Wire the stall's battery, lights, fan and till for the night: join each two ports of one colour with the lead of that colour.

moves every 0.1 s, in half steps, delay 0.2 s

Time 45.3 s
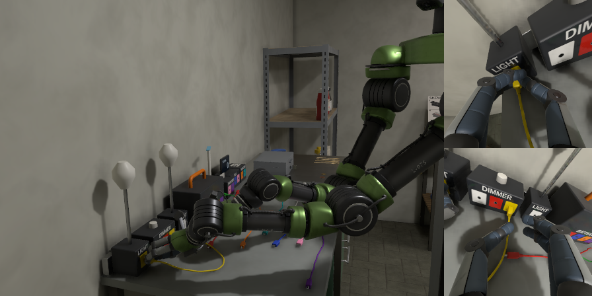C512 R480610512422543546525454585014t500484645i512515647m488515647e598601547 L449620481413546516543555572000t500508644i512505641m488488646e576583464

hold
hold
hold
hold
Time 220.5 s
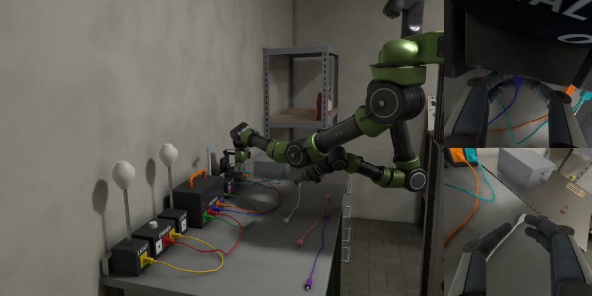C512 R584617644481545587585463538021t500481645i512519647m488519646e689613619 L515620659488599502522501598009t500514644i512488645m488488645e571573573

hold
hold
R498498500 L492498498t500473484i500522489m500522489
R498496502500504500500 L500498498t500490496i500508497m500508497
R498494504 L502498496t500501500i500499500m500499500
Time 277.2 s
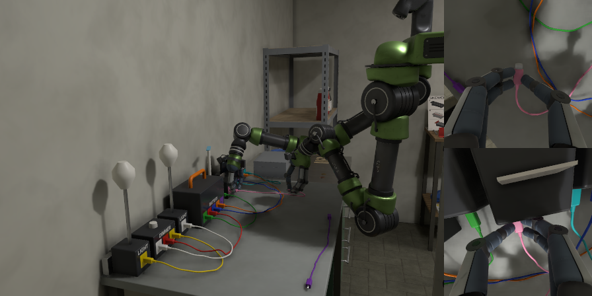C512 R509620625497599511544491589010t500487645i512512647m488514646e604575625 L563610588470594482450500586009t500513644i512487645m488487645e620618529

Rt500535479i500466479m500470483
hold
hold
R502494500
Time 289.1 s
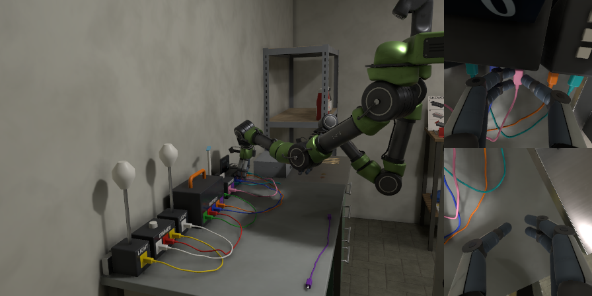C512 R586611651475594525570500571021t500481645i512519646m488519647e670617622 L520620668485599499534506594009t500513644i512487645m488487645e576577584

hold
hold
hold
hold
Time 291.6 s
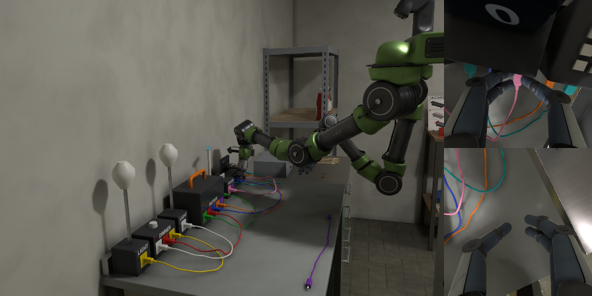C512 R587611651475594525570500571021t500481645i512519646m488519647e670617623 L519620669486599497524507597009t500513644i512487646m488487645e575575586

hold
hold
hold
L492498498t500482491i500516494m500516494
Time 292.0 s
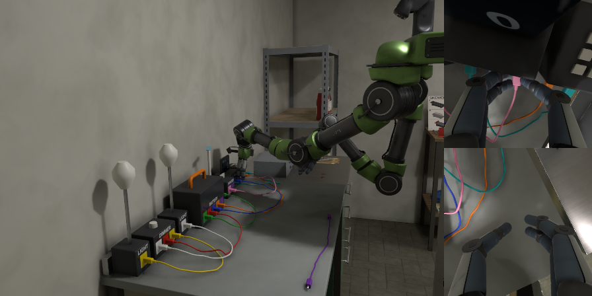C512 R587611651475594525570500571021t500481645i512519646m488519647e670617623 L519620669486599496523507597009t500512643i512486646m488486645e575574586

L500498498t500501500i500501500m500501500
L500498496t500501500i500499500m500499500
L500498496t500502500i500498500m500498500
L502498496
L502496496
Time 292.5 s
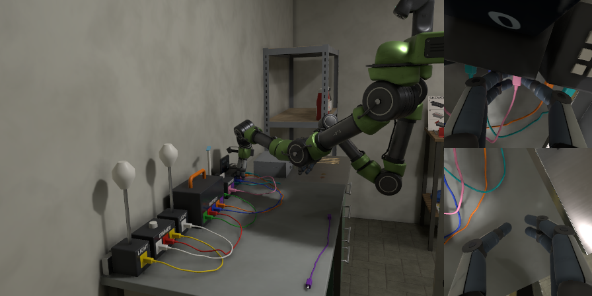C512 R586611651475594525570500571021t500481645i512519646m488519647e670617623 L519620669485599497523507597012t500514644i512485647m488484646e575575586

L504492496
L506484494500500502500i500498500
L521472489505500512500
L543460482507500522500m500501500
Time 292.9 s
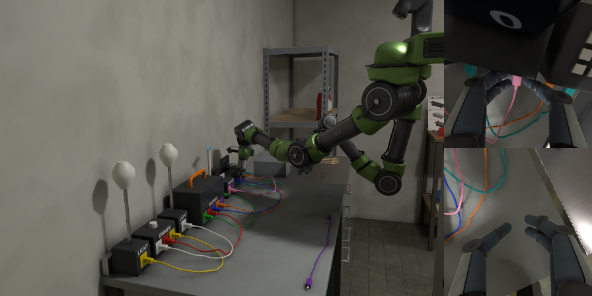C512 R586611651475594525570500571021t500481645i512519646m488519647e670617623 L519619669485599497522506597015t500515644i512484646m488483646e575576586

L573450472511500527500t500501500i500499500m500500501
L588444465512500529500t500503501i500499500m500499500
L575454470509500522500
Lt500503501i500499500m500499500
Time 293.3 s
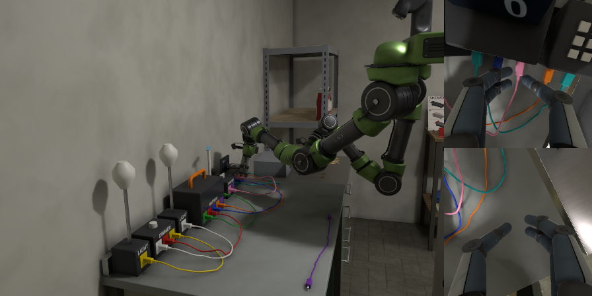C512 R586611651475594525570500571021t500481645i512519646m488519647e670617622 L523614667477597500522505597015t500515644i512483646m488483646e581584583

Lt500502501
Lt500502501
Lm500499500
hold
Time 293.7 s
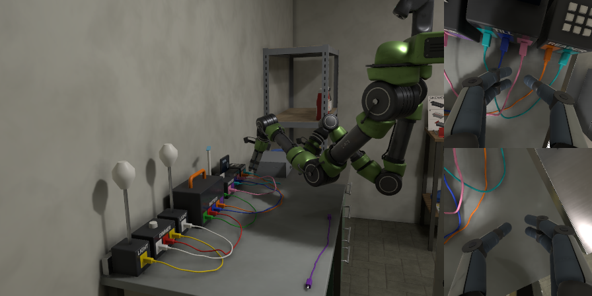C512 R586611651475594525570500571021t500481645i512519646m488519647e670617623 L532609664467594504522503598020t500519645i512482646m488482646e589592578

B500500501
B497502509
B493506523
B487511540
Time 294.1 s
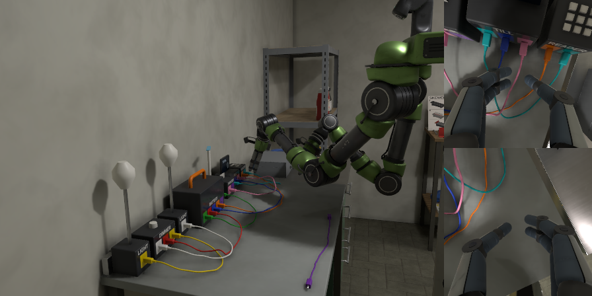C512 R586611651475594525570500571021t500481645i512519646m488519647e670617623 L532609664468595504522504598021t500520645i512481646m488481646e589592578

B483515554
B479518565
B477520571
B476520573
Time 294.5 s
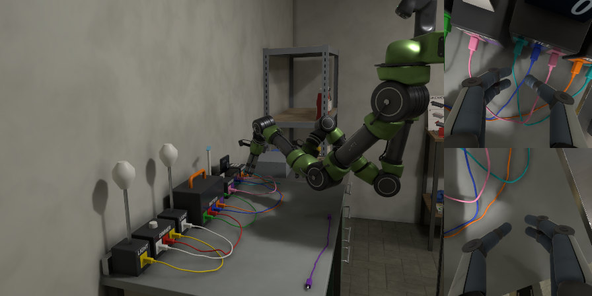C512 R579611637473594522563500578021t500481645i512519646m488519647e665617616 L524609644467595500512504599021t500520645i512481646m488481646e589592564

B477518570
B480516562
B484513551
B489510536
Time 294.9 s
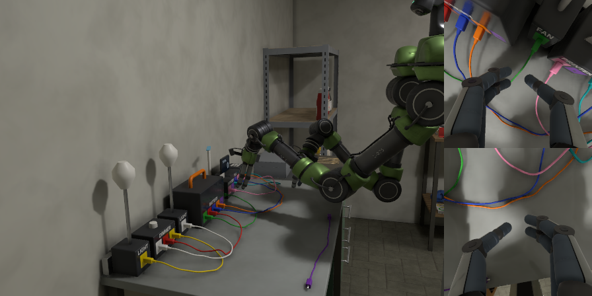C512 R570611604469594516546500589021t500481645i512519646m488519647e658617602 L514609600468595494491504600021t500520645i512481646m488481646e594592536

L500500502 B494505520
hold
hold
hold
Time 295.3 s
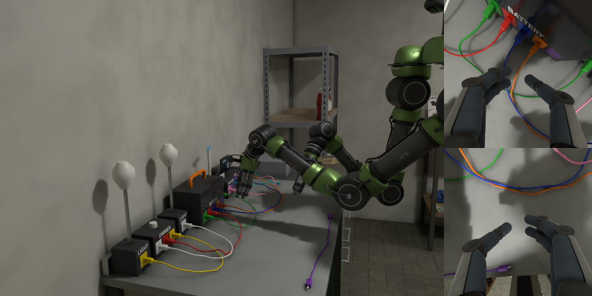C512 R567610585467594513535500594021t500481645i512519646m488519647e655617594 L513609575469595490480503598021t500520645i512481646m488481646e599592521

hold
hold
hold
hold
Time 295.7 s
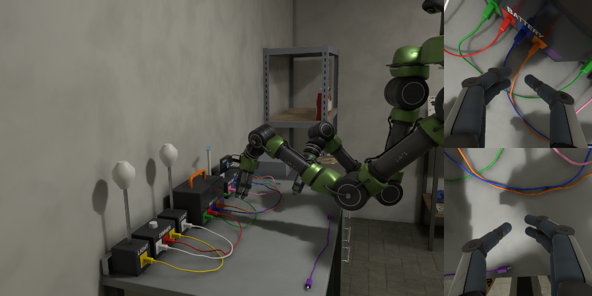C512 R567611587467594512535500594021t500481645i512519646m488519647e655617595 L513609576469595490480504598021t500520645i512481646m488481646e599592521

hold
hold
hold
hold
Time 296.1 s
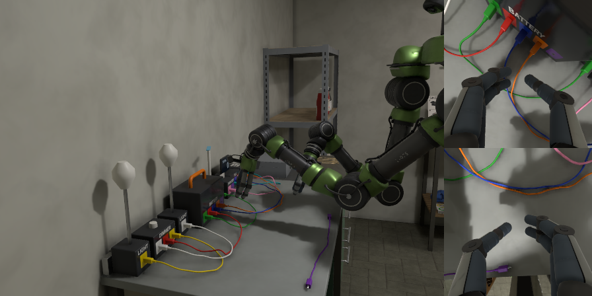C512 R567611586467594512535500594021t500481645i512519646m488519647e655617595 L513609576469595490480504598021t500520645i512481646m488481646e599592521

R506496494506506502500t500499500 L512496469492496506500
R509494489512512503500 L523494439487490511500
R515492483518518505500 L535494404481486517500
R519492477520522507500 L540492384479486517500
R523494471522524507500 L543494372477486517500
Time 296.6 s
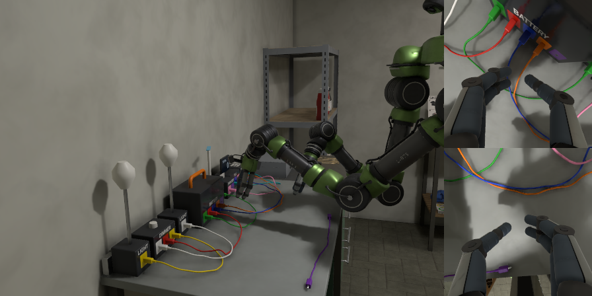C512 R567611586467593515537498593022t500480645i512519646m488519647e656617594 L514609573467594487478506597021t500520645i512481646m488481646e601594520

R524494467524524507500 L545496367479486515500
R528496464526526507500 L545500365479488515500
R530496464526526507500 L545502365481488515500
R532498462526526507500 L545502365481488513500
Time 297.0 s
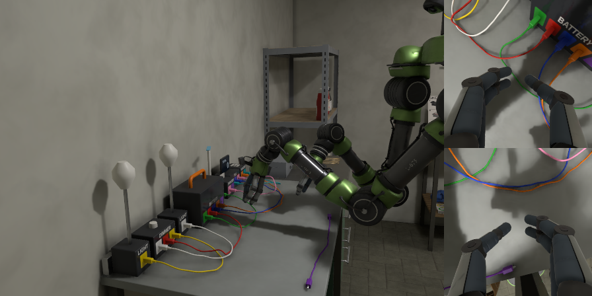C512 R570610583467589530548489587022t500480645i512519646m488519647e659618592 L520608554460588474470514594021t500520645i512481646m488481646e609602513

R534500460524526507500 L547502365483488513500
R534502458524526507500 L545502365483488513500
R536502458524526507500 L545504365483488513500
R536504458526526507500 L545506365483490513500
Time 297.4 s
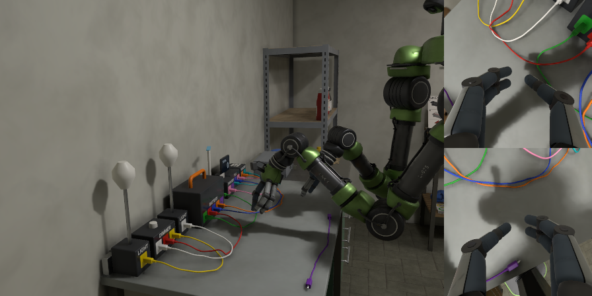C512 R575609577469583546560480577022t500480645i512519646m488519647e661618590 L527608533456582463463521591021t500520645i512481646m488481646e619610504

R536506458526526507500 L545508365483490513500
R536508458526526507500 L545508367483490513500
R534510460524524507500 L545510367483488513500
R532512462524524507500 L545510367483488513500
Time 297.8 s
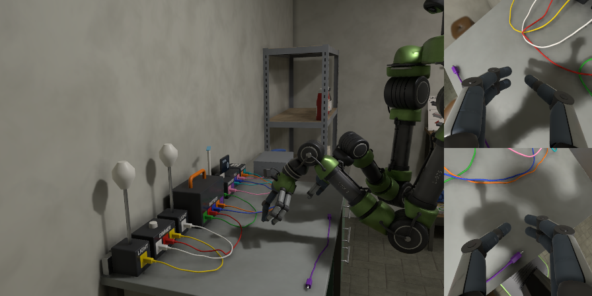C512 R580610571474575561571472564022t500480645i512519646m488519647e661618588 L533609512452575454457525587021t500520645i512481646m488481646e630615495

R532514464524526507500 L545512367483488513500
R530516464526526507500 L545514367481488513500
R528518466526526507500 L545516369481488515500
R523520471524524507500 L543520372479486515500
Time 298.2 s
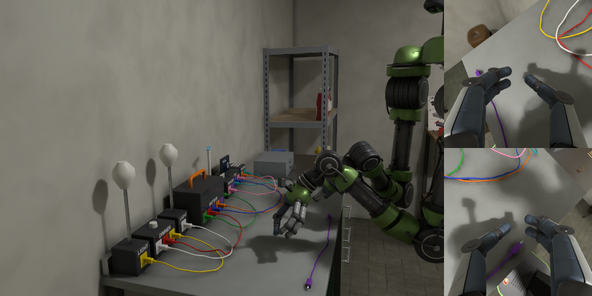C512 R585611566480565574580467550022t500480645i512519646m488519647e661617585 L540610491450567445450530581021t500520645i512481646m488481646e644618488

R521522477522524507500 L544524378479486517500
R515520483518520507500 L538526390477486517500
R513518487516518505500 L533526408479486517500
L523518439
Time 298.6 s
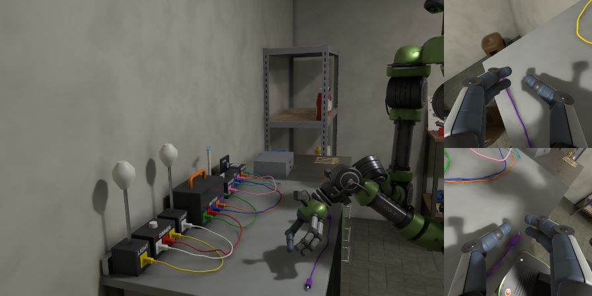C512 R589614561489553584587464534022t500480645i512519646m488519647e659617581 L547613471450557435442533574021t500520645i512481646m488481646e659618484

R506506496506506502500 L514510467490494507500
hold
hold
hold
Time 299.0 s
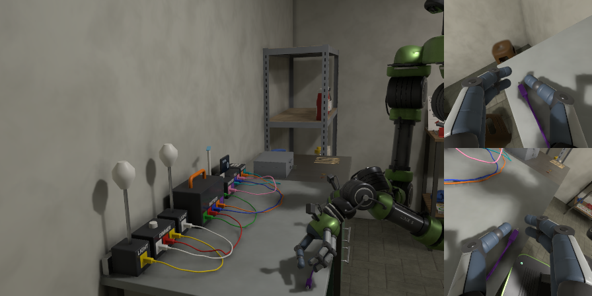C512 R591616559494547588590464525022t500480645i512519646m488519647e658616579 L551616459450548428436536568021t500520645i512481646m488481646e669617484

hold
hold
hold
R502500504 L502498504
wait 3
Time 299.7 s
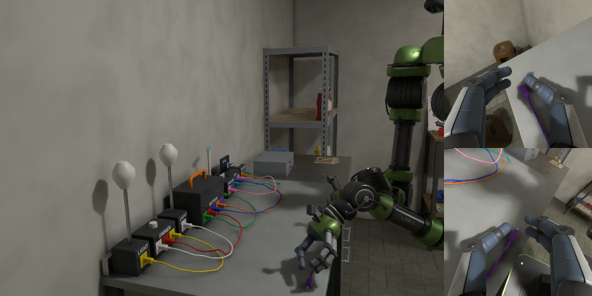C512 R591617559494547588590464524022t500480645i512519646m488519647e658616579 L551617458450547427435536567021t500520645i512481646m488481646e670617484

hold
R502522506 L504520508
R503542510500498500500 L505542512500500502500
R503552510 L505552512
R504548508 L504548508
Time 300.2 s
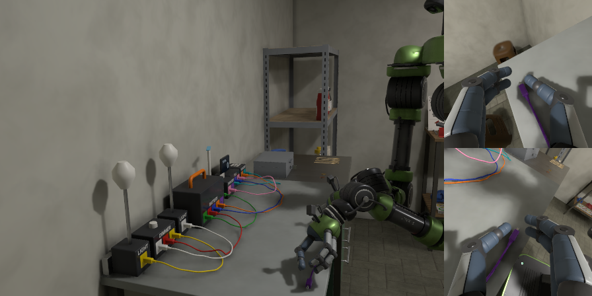C512 R591618560494547588590464524022t500480645i512519646m488519647e658616579 L551618459450547427435536567021t500520645i512481646m488481646e670617484

R502536502t500505498i500496499m500496499 L502534504t500495498i500503499m500503499
R502526502t500503500i500497500m500497500 L502524502t500497500i500503500m500503500
R502516500t500504500i500496500m500495500 L502516502t500496500i500504500m500504500
R502510500i500496500m500496500 L502510502t500497501i500504501m500503501
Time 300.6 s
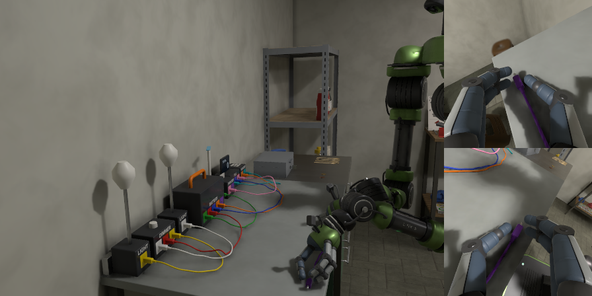C512 R591625561494547588590464525019t500482645i512518646m488518646e660617582 L551625460450546427435536567018t500518645i512482646m488482646e673616484

R502506500t500503500i500496500m500495500 L502506502t500496500i500504500m500504500
R502506498t500503501i500496500m500495500 L502504504t500496500i500505500m500504500
R502504496t500503501i500496500m500498500 L504502504t500496500i500505500m500505500
R502502494t500497501i500496501m500501500 L504500506t500501500i500505500m500499500
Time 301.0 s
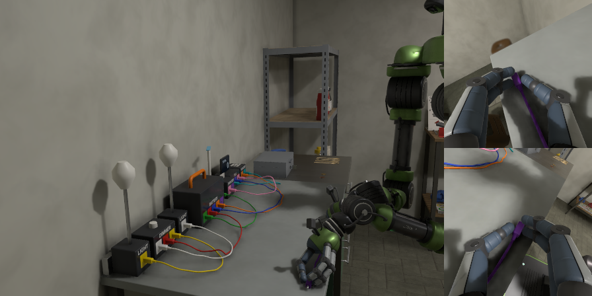C512 R591627561494546588590465525011t500486645i512513646m488513647e660617582 L551627460450546427435535567010t500513645i512487647m488486647e674616484

R502500494i500496500 L504498506i500505500m500500499
R502496494500498498500i500495500 L504494506i500505500m500500499
R500490492500494498500i500495500 L504488508500506500500t500492497i500506497m500509497
R499480490500490500500t500514494i500489495m500487495 L507478510500510500500t500477488i500516491m500520492
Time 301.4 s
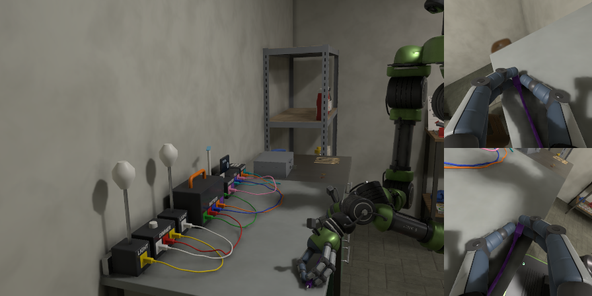C512 R591627560494546588590465525008t500487645i512509647m488515647e660617582 L551627461450546427435535567006t500512645i512492647m488485647e674616483

R499466486500482500500t500529484i500480488m500476488 L509464514500518500500t500473484i500518488m500523489
R499452482500476500500t500532480i500478486m500473486 L511450517500524500500t500482491i500510494m500520491
R499440478500470500500t500521488i500488493m500476488 L513438521500530500500t500490496i500504498m500519492
R499436476500468500500t500513494i500494497m500478490 L515434523500532500500
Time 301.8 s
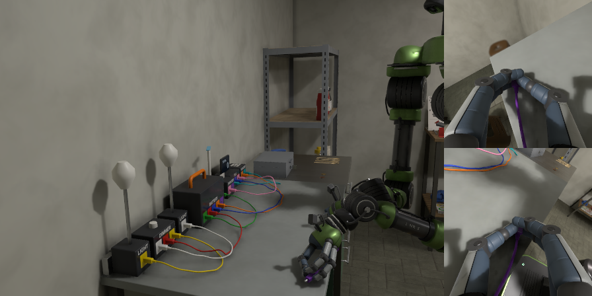C512 R590624558488546588588464531000t500493642i512498642m488513646e660617581 L552624462446547430439536571000t500506642i512501642m488486647e675616483

R499450482500476500500t500508497i500497499m500480491 L513450519500526500500
R501470490 L509470512
R502486496500494500500t500510496 L504486506
hold
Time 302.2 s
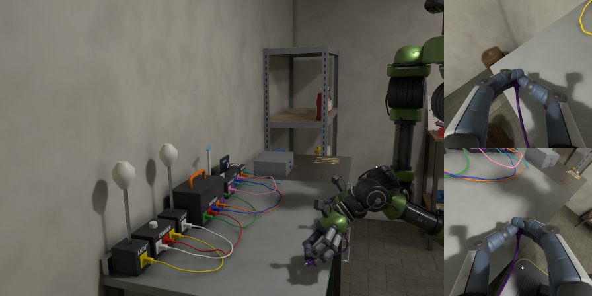C512 R589615554475546585582464544000t500492642i512498642m488514647e661617581 L554615466436547439451536579000t500507643i512501642m488486647e678615485

hold
hold
R489494519500490502500 L492494530496512500500
R474488537498482502500 L483488561494522500500
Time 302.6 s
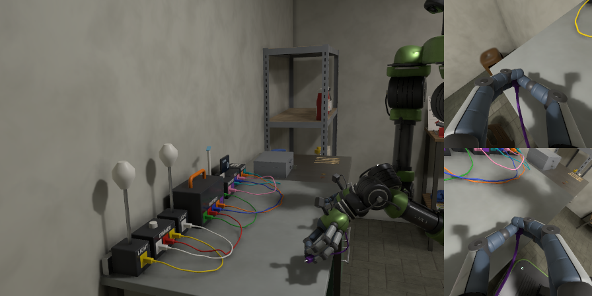C512 R589614554474546585582464545000t500492643i512498643m488513647e661617581 L554614466435547440452536580000t500507643i512501642m488486647e678615485

R455486560496472502500 L471486598492532498500
R442484577496468502500 L466486620492536498500
R432488588496468502500 L461488634492536498500
R431490592498468504500 L461492638492534498500m500520491
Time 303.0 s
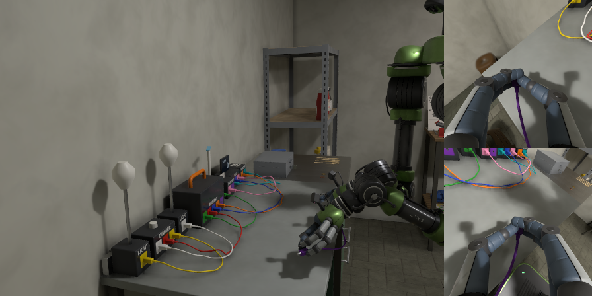C512 R585613559466547581577465553000t500492643i512498643m488513647e663618585 L550613475429545447461538584000t500507643i512501642m488486647e676616483

R429492594498470504500t500515493i500493496m500477489 L459494640494532498500t500486493i500508496m500523489
R429494594498472504500t500518491i500490494m500474487 L459496640494532498500t500490496i500505498m500520491
R429496594498474504500t500521488i500487492m500471485 L459498642494530498500t500488495i500506497m500521490
R429498592498474502500t500524485i500485490m500468482 L459500642494530498500t500484492i500508495m500524488
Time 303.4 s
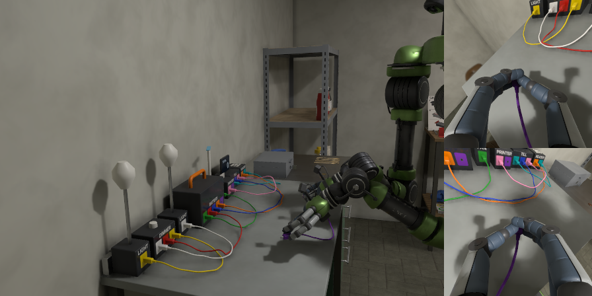C512 R573611573453548574568466565000t500492643i512498642m488513647e668618593 L543612497421544458477542588000t500507643i512501642m488486647e667617481

R427500592498476502500t500527483i500483489m500466480 L459502640494528498500
R427500592496476502500t500528481i500483488m500465478 L459502640494528498500
R427500592496476504500t500527482m500464478 L457502640494528498500t500481490i500511494m500527486
R427502592498476504500i500484489 L457504640496528498500t500478487i500513492m500530483
